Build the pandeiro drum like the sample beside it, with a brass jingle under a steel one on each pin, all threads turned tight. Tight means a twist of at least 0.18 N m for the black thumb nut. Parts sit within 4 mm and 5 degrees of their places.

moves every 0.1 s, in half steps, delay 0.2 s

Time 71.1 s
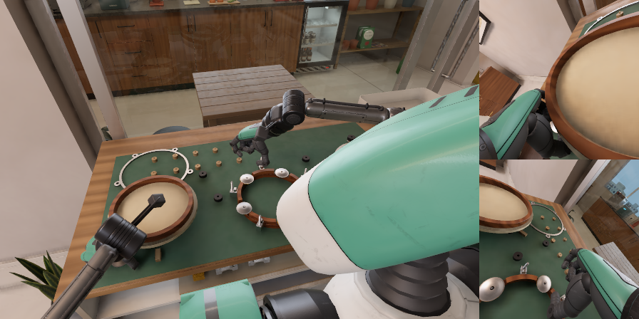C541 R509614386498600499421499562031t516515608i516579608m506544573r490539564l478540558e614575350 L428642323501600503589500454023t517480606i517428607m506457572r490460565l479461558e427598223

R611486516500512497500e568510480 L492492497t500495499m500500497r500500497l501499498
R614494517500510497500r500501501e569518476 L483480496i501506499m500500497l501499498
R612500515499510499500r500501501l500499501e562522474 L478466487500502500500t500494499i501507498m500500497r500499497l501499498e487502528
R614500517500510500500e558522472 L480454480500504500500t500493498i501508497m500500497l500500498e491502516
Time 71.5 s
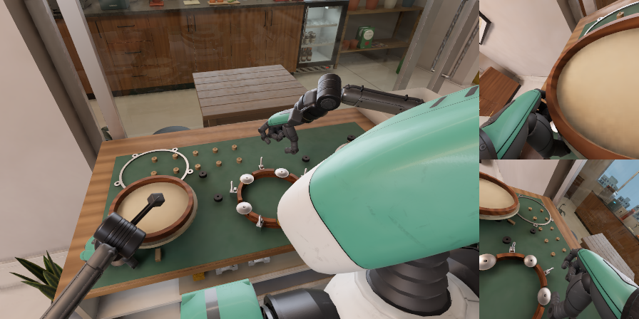C541 R531610390499600499427500568031t516515608i516579608m506544574r490539565l479540559e631575344 L426640323501600503589500454022t517479606i517428608m506457569r490460561l479460555e427598222

R612500515501510499500e554522471 L491432478499510501500e489496526
R612498515500508497500e547520469 L506412486497518503500t500491498i501509497m500499498r500499498l500499498e478484541
R612500518500508497500e540516470 L517406504497524503500
R611502516500510497500 L523418525497528503500m500499498r500499498l500499498
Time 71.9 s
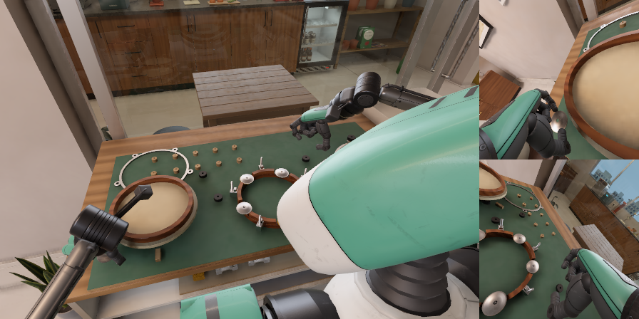C541 R554609394499600500431500573031t516515608i516579608m506544574r490540566l478539559e647578335 L425627320500600502586500448022t517479607i517428608m506456565r490459559l478460553e428602221

R604504515501512499500 L535448552499532501500
R593506514500510500500 L548474569499536499500
R574512511500506500500 L558492577499540499500m500499499r500499499
R553516506499504499500 L558496577500540500500
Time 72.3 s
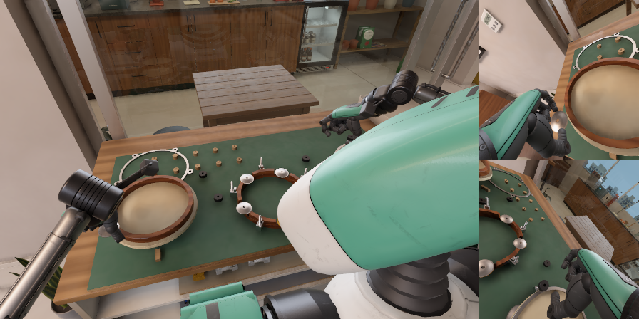C541 R575610397500600501437500578031t516515608i516579608m506544574r490540566l478539559e658582324 L431615330500600500572500431023t517479607i517428608m506455564r490458557l478459551e423596231

R528512502 L553496568501540499500
L548494559501538499500
L557490549501528499500
L573488540
